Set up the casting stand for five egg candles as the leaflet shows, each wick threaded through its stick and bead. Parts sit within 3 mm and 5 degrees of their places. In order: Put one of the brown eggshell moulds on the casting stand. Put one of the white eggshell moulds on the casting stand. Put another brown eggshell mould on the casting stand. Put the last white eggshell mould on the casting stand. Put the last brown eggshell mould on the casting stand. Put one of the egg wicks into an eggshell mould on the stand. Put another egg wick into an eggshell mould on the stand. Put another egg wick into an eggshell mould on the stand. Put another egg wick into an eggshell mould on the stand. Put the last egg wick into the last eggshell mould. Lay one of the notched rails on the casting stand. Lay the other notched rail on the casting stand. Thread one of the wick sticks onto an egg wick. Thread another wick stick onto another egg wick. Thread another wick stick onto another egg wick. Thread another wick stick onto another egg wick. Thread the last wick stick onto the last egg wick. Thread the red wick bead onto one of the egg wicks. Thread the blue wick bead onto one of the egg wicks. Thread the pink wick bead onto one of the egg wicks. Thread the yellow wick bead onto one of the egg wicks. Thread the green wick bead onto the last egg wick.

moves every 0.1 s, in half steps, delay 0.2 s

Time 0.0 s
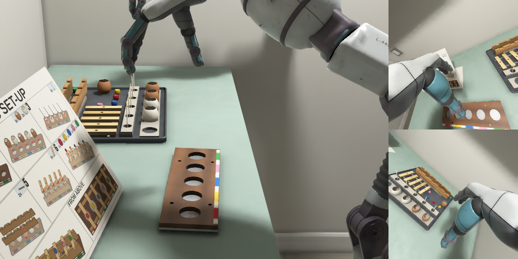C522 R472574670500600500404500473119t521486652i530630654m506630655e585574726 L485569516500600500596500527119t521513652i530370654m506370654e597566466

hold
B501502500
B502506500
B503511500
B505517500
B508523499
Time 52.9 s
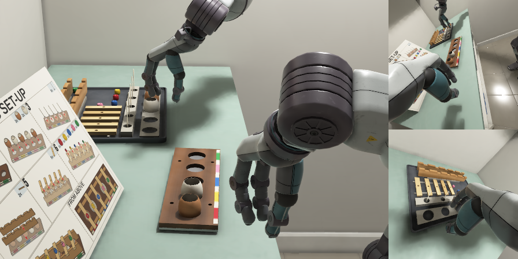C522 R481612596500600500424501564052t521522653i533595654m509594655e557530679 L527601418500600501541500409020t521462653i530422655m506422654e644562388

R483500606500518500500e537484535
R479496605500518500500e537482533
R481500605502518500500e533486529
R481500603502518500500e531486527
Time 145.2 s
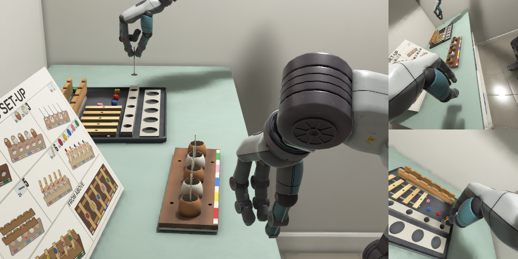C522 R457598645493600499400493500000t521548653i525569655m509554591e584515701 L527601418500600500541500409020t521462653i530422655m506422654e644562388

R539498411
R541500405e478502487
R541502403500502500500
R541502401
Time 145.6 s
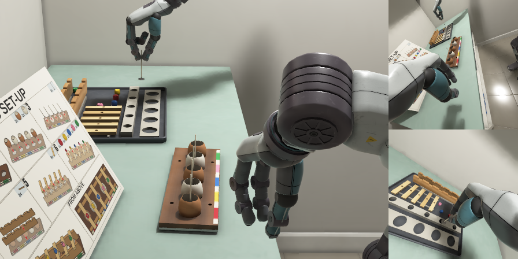C522 R465597626492600499400492501000t521548653i525569655m509554591e582516699 L527601418500600500541500409020t521462653i530422655m506422654e644562388

R541506401
R541502403
R541504403500502498500e457512471
R541504403e451512465
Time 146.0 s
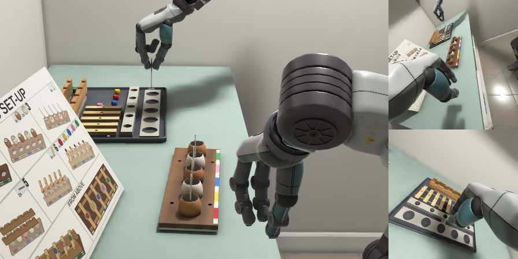C522 R474597605492600499400492502000t521548653i525569655m509554591e575519695 L527601418500600500541500409020t521462653i530422655m506422654e644562388

R541502403500502500500e449518460
R541504403e447522456
R541504401e445522450
R541502401e444522444
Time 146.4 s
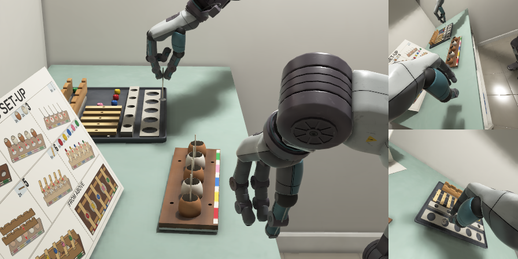C522 R483598584492600499400492503000t521548653i525569655m509554591e564523686 L527601418500600500541500409020t521462653i530422655m506422654e644562388

R543502403500502500500e442524438
R545506403e442528432
R541502403e444526428
R539502407e446524424
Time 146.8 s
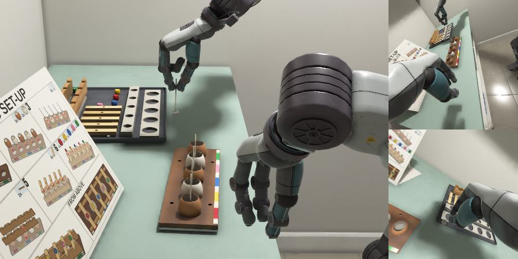C522 R492599563492600499400492504000t521548653i525569655m509554591e552528673 L527601418500600500541500409020t521462653i530422655m506422654e644562388

R537508413502502498500e450526424
R530506425e458524431
R526504441e470518445
R519510459500500500500e479514461
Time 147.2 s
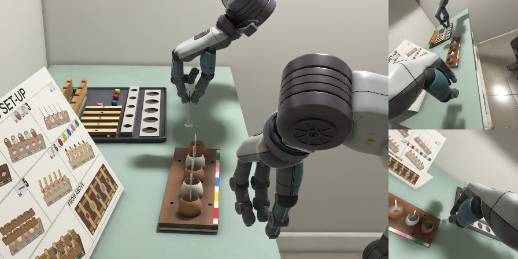C522 R500599544492600500400492505000t521548653i525569655m509554591e541533658 L527601418500600500541500409020t521462653i530422655m506422654e644562388

R513506472
R506506486
R502510496
R500508500
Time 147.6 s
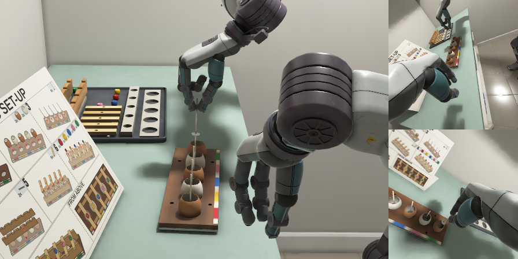C522 R503601537492600500400492505000t521548653i525569655m509554591e538536651 L527601418500600500541500409020t521462653i530422655m506422654e644562388

R500506500
hold
R500502500
hold
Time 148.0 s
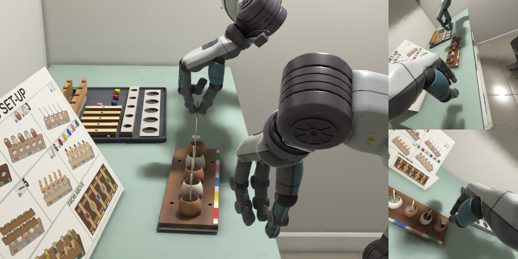C522 R503602537492600500400492505000t521548653i525569655m509554591e538537651 L527601418500600500541500409020t521462653i530422655m506422654e644562388

hold
hold
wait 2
R500504498500500498500
R500510496502500496500
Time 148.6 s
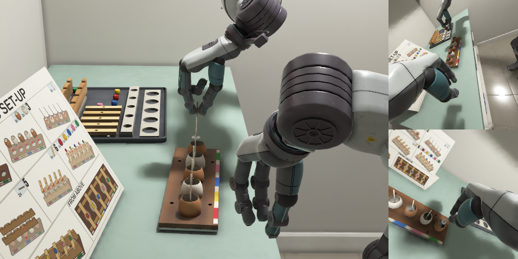C522 R503603537493600500400493505000t521548653i525569655m509554591e538537651 L527601418500600500541500409020t521462653i530422655m506422654e644562388

R500518496504500496500
R500524496
R500530498
R500530500
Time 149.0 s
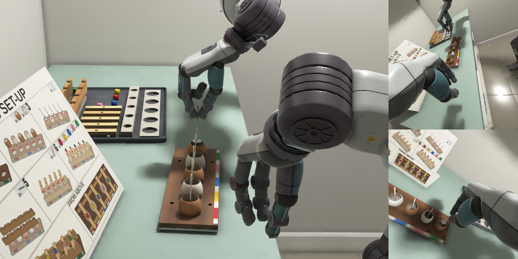C522 R504606536495600502400495505000t521548653i525569655m509554591e537538649 L527601418500600500541500409020t521462653i530422655m506422654e644562388

R500530502e500508496
R500530502
R500526500
R500520500
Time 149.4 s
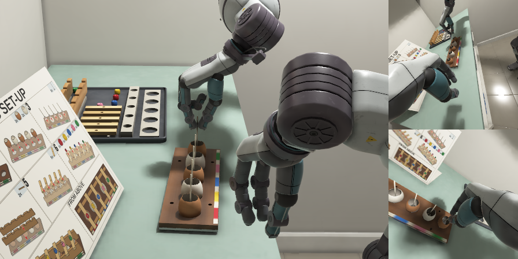C522 R503613536495600502400495505000t521548653i525569655m509554591e538541649 L527601418500600500541500409020t521462653i530422655m506422654e644562388

R500512500
R500506500
hold
hold
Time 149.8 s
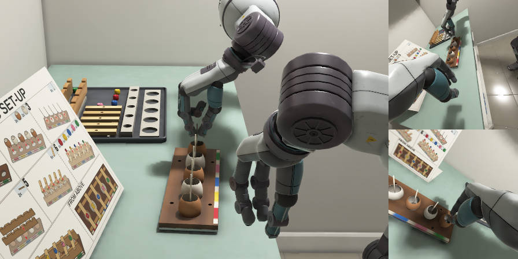C522 R503616536495600502400495505000t521548653i525569655m509554591e538542648 L527601418500600500541500409020t521462653i530422655m506422654e644562388

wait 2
Rt501500500i500499500
Rt500499500i500501500
hold
Rt500498500i500502500
Rt500498500i500502500
Rt500494500i499506500m500500501
R500498500i499505500m500500502
R500488500
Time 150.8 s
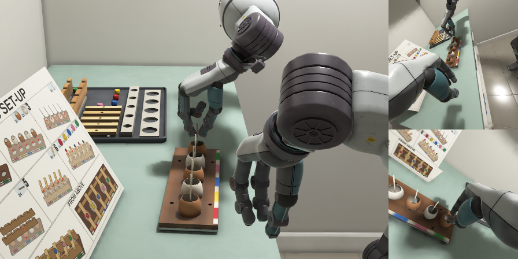C522 R503616536495600502400495505000t521544653i524572655m509554591e538543648 L527601418500600500541500409020t521462653i530422655m506422654e644562388

R500472500
R500450500e494474502
R500436500e492466504
R500444500e494472502
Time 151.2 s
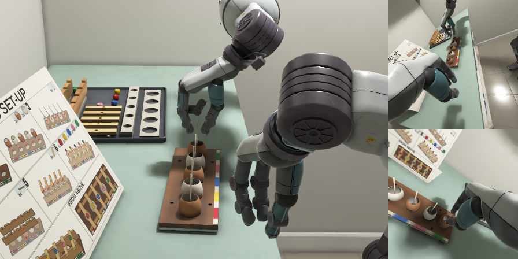C522 R504612536495600502400495505003t521541653i524575655m509554592e538540649 L527601418500600500541500409020t521462653i530422655m506422654e644562388

R502464500
R500482502
hold
hold
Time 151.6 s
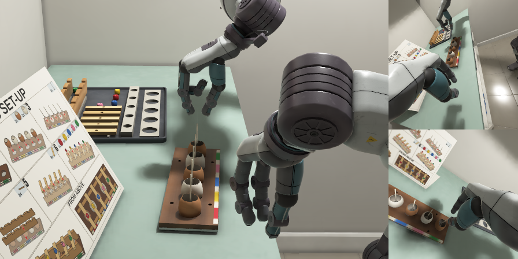C522 R504601536495600502400494505003t521541653i524575655m509554592e537536650 L527601418500600500541500409020t521462653i530422655m506422654e644562388

R500500498
hold
hold
Rt500498500i500503501m500500501
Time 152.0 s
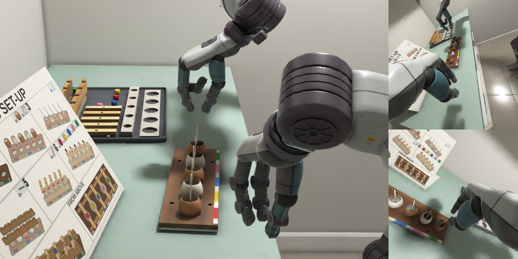C522 R504601536495600502400495505003t521541653i524575655m509554592e537536650 L527601418500600500541500409020t521462653i530422655m506422654e644562388

Rt500487503i500515503m499499512
Rt500468503i502528503m498515539
Rt501459500i508545498m499551556
Rt501461496i508534497m501567546
Rt500474496i507521497m502553520
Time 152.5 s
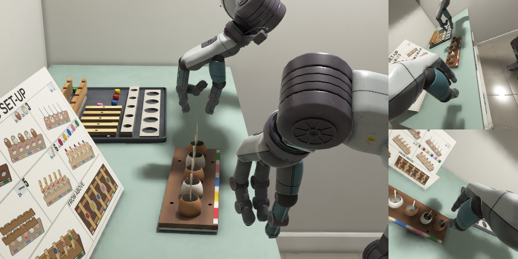C522 R504601536495600502400495505039t521519657i525597658m507559622e537536650 L527601418500600500541500409020t521462653i530422655m506422654e644562388

Ri504508498m502528502
Ri502505499m501514499
hold
Rt500506501i500501499m500496500
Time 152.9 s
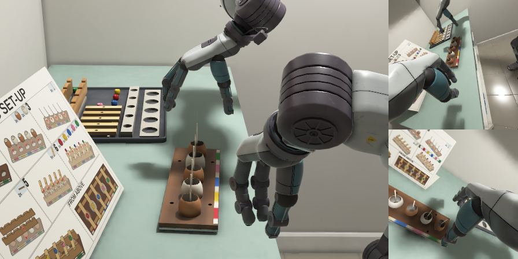C522 R504601536495600502400495505117t521487652i533626655m509624654e537536650 L527601418500600500541500409020t521462653i530422655m506422654e644562388

R500492500t500510502i500496500m500490500
R498484502t500512501i500493500m500488500
R492478508t500512500i500494498m500489500
R486476514500500498500t500511500m500489500
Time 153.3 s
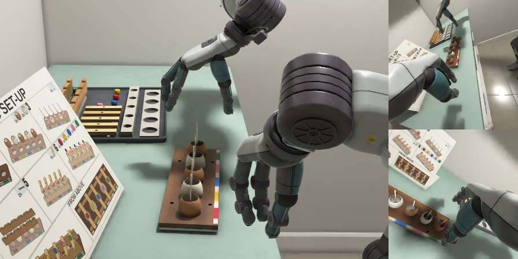C522 R503600536495600502400494505106t521494653i533620656m509621654e537535650 L527601418500600500541500409020t521462653i530422655m506422654e644562388

R473476523t500510500i500495499m500489500
R459480535t500510500i501493500m500489500
R445490548500498500500t500511500i501491500m500490500e519476541
R432500556t500510500i500490500m500490500e523476545
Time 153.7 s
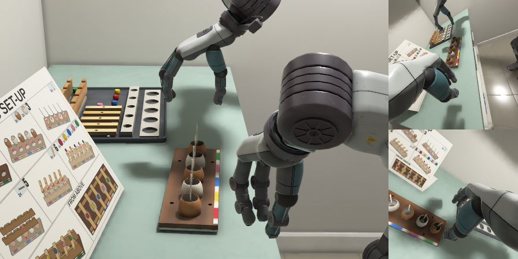C522 R498594542495600502400495505079t522509653i533612655m509605654e539532655 L527601418500600501541500409020t521462653i530422655m506422654e644562388

R426508564500498498500t500510500i500490500m500489500e527484547
R422514568498498498500t500509500i500489500m500489500e529490545
R420518570498498500500t500509500i500489500m500489500e527492539
R420518570498498500500t500509500i500489500m500489500e523494533
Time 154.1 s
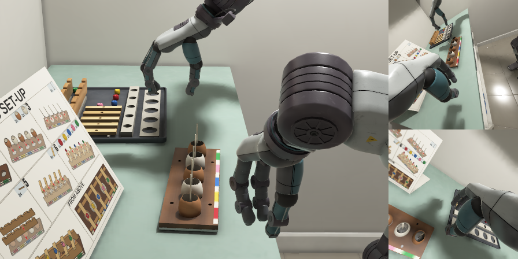C522 R484595553497600502400497503056t522520653i534601654m509593654e544528664 L527601418500600500541500409020t521462653i530422655m506422654e644562388

R420518568500496500500t500509500i500489500m500495500e519494527
R420518568t500510500i500489500m500495500e515496520
R420516568498498500500t500499500i500497500m500499500e514496516
R420518570498498500500t500499500m500497500e510498512
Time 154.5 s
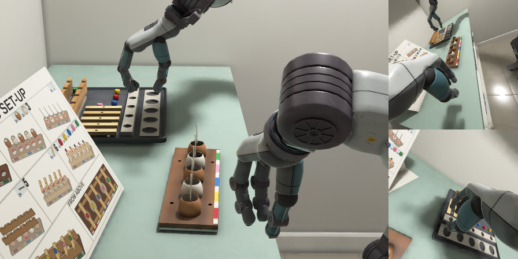C522 R467599568498600502400498501033t522531653i534587655m509582654e548526669 L527601418500600500541500409020t521462653i530422655m506422654e644562388

R420518570t500501500i500499500m500499500e506500508
R420518568498498500500t500505500i500495500m500498500e502502502
R420518568t500505500e500502498
R420518568500498502500t500502500i499500500e496502494
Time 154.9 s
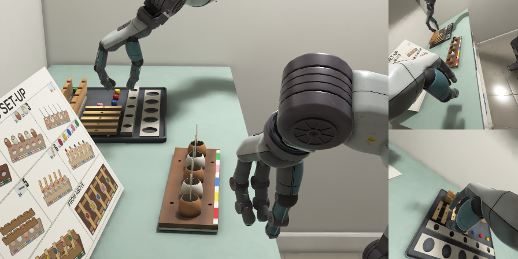C522 R449603583498600501400498500028t522533654i534584655m509580654e549526671 L527601418500600500541500409020t521462653i530422655m506422654e644562388

R422520568500496500500t500501500i500501500e490504488
R420520568t500501500i500498500e487506482
R418518568500498502500
R422518566500498502500
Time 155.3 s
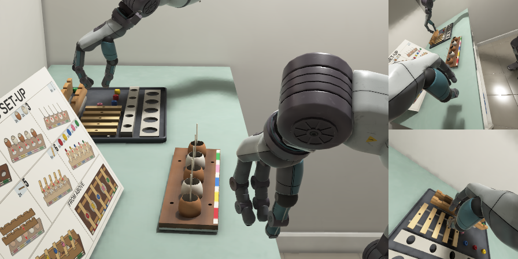C522 R432607598500600500400500497023t522536654i533581655m509579654e546527668 L527601418500600500541500409020t521462653i530422655m506422654e644562388

R428520562500498500500
R432516556500498500500
R445512546
R457510535
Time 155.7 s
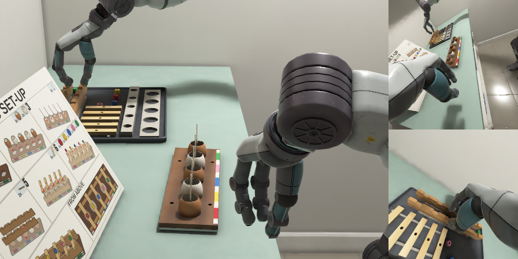C522 R413611613500600500400500495021t522537654i534579655m509579654e542529660 L527601418500600500541500409020t521462653i530422655m506422654e644562388

R471508521500498502500
R484504512e490498486
R494502506
hold
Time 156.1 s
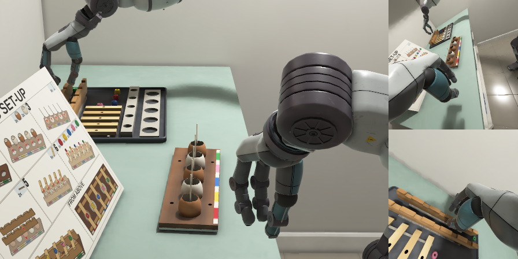C522 R406612619500600499400500494021t522537654i534579655m509579654e539531655 L527601418500600500541500409020t521462653i530422655m506422654e644562388

R500502500
hold
hold
hold
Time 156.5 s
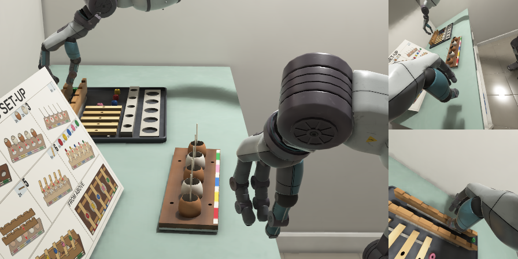C522 R406612619500600500400500495021t522537654i534579655m509579654e539531655 L527601418500600500541500409020t521462653i530422655m506422654e644562388

hold
R500510502500502500500
R498520502
R498532500
R498536500
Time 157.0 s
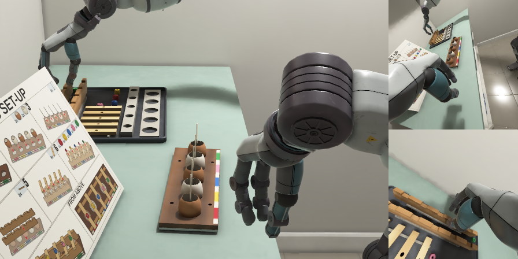C522 R406614619500600499400500495021t522537654i534579655m509579654e538532654 L527601418500600500541500409020t521462653i530422655m506422654e644562388

R500530500
R500516500t500502500i500498500m500498500
R500506500t500506500i500495500m500495500
Ri500495500m500495500
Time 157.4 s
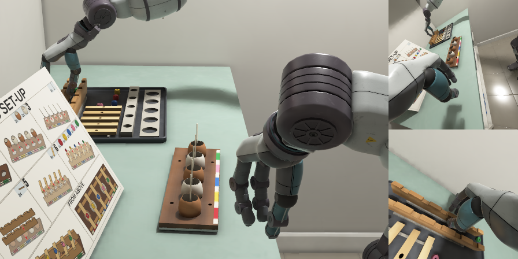C522 R405620619500600499400500495019t522538654i534577655m509578655e538535652 L527601418500600500541500409020t521462653i530422655m506422654e644562388

Rt499506500i500495500m500495500
Rt499505500i500495500m500495500
Rt500501500i500497500m500499500
Rt501509497i499496498m500497498
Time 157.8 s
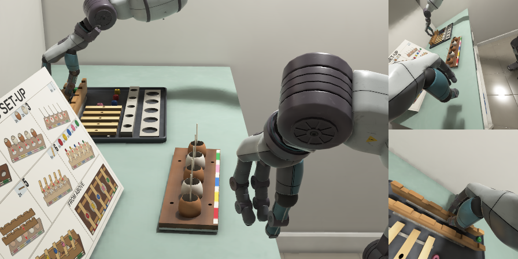C522 R406621619500600500400499495009t521543654i534573655m509573655e538535652 L527601418500600500541500409020t521462653i530422655m506422654e644562388

R500502500t502518493i498493497m499493496
Rt503525491i498490496m499490495
Rt502522491i498489496
Rt502522492i498488496m499489495
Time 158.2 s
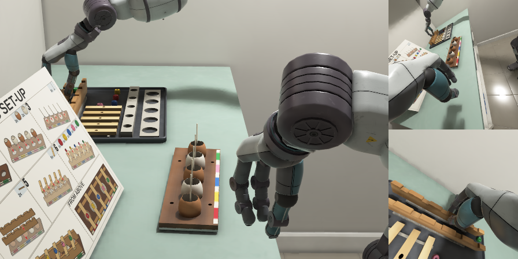C522 R405621619500600500400500495006t522545653i533572655m509572654e538535652 L527601418500600500541500409020t521462653i530422655m506422654e644562388

R500498500
R500492500
R500482500
R500464500
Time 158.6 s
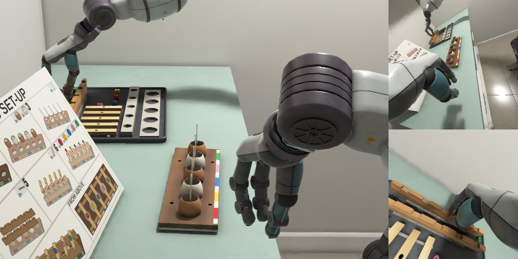C522 R405620619500600500400500495006t521545653i533572655m508572654e538535652 L527601418500600500541500409020t521462653i530422655m506422654e644562388

R502446502
R504430498
R510426488e505462524
R521432477e509462528
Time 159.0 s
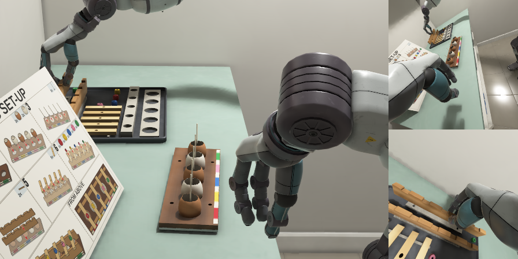C522 R406610619499600500400499495006t521545653i533572655m508572654e539530656 L527601418500600500541500409020t521462653i530422655m506422654e644562388

R529444463e511470526
R542464449500502500500e513480524
R552480436e513488522
R562498426498502498500e511496518
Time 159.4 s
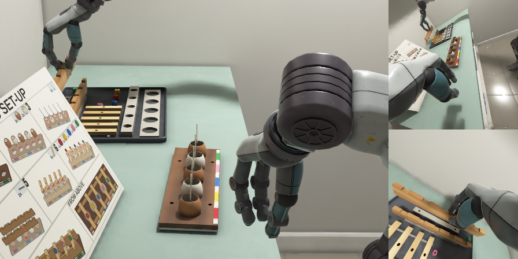C522 R412598611499600500400499496006t521545653i533572655m508572654e542524662 L527601418500600501541500409020t521462653i530422655m506422654e644562388

R569510416e508502512
R571514414498502498500e506506508
R569514414e502506502
R571514412498502498500e498508496
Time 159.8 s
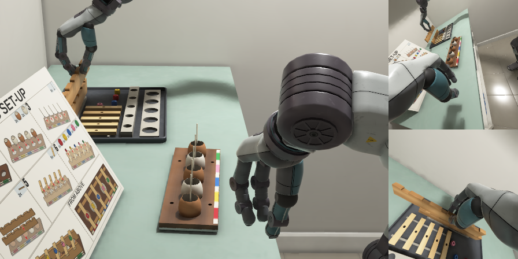C522 R427599594499600499400499498006t521545653i533572655m508572654e544524665 L527601418500600500541500409020t521462653i530422655m506422654e644562388

R571514412498502498500e496510490
R569514414498502500500e492510486
R569514414498502500500e489512482
R571516414498502498500e487516476
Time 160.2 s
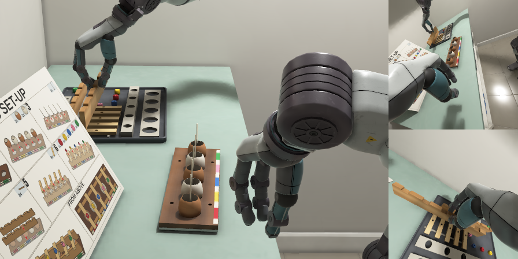C522 R442602575499600498400499499006t521545653i533572655m508572654e543526663 L527601418500600500541500409020t521462653i530422655m506422654e644562388

R571512412498502498500e485516472
R569510412e481514467
R573520414500502498500e479520461
R571516414e479520457
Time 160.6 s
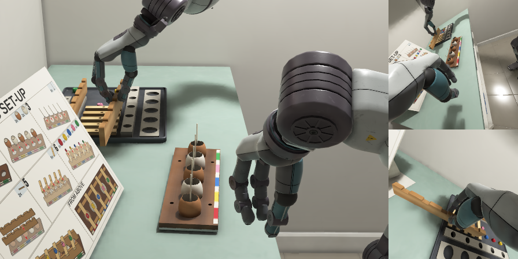C522 R459606554499600497400499501006t521545653i533572655m508572654e540529658 L527601418500600500541500409020t521462653i530422655m506422654e644562388

R569510412498502500500e479520453
R571516412498502498500e478522447
R571516414500502498500e478524443
R569512416e478524441
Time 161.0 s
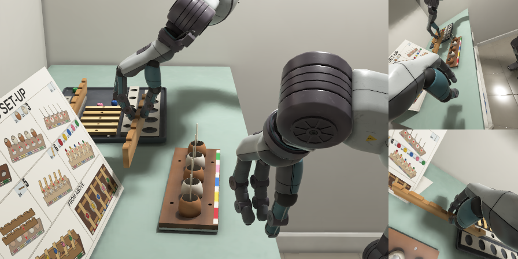C522 R473609537500600496400500503006t521545653i533572655m508572654e535534648 L527601418500600500541500409020t521462653i530422655m506422654e644562388

R566514420498502500500e480524439
R558516430e484524445
R546508441e487518452
R533512459500500498500e491516462
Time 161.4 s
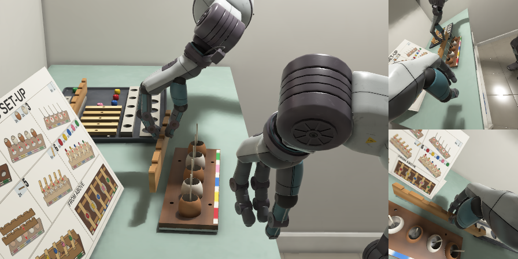C522 R487612520499600495400499505006t521545653i533572655m508572654e531539635 L527601418500600500541500409020t521462653i530422655m506422654e644562388

R523514473e495514474
R512512484e498510486
R506508494e500504494
R502506500
